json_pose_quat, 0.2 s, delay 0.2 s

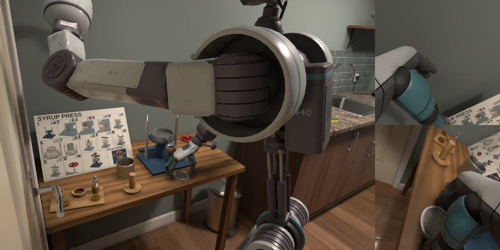R 423 -190 20, 1 0 -100, 59 80 1, 84, tips 21 6 153, 30 110 155, 6 110 155. L 862 47 618, 0 0 -100, -94 33 1, 119, tips 21 14 152, 30 -130 154, 6 -130 154. Base. Camera -184 685 705, 52 -77 -37, -80 -59 8
{"right": {"position": [0.423, -0.190, 0.020], "rotation": [0.006, 0.313, 0.950, 0.002], "gripper": 0.084, "thumb": [0.021, 0.006, 0.153], "index": [0.030, 0.110, 0.155], "middle": [0.006, 0.110, 0.155]}, "left": {"position": [0.862, 0.047, 0.618], "rotation": [0.000, 0.577, -0.817, -0.003], "gripper": 0.119, "thumb": [0.021, 0.014, 0.152], "index": [0.030, -0.130, 0.154], "middle": [0.006, -0.130, 0.154]}, "base": [0.000, 0.000, 0.000]}

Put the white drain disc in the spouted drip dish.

{"right": {"position": [0.422, -0.190, 0.020], "gripper": 0.076, "thumb": [0.021, 0.010, 0.153], "index": [0.030, 0.105, 0.155], "middle": [0.006, 0.105, 0.154]}, "left": {"thumb": [0.021, 0.013, 0.152]}}
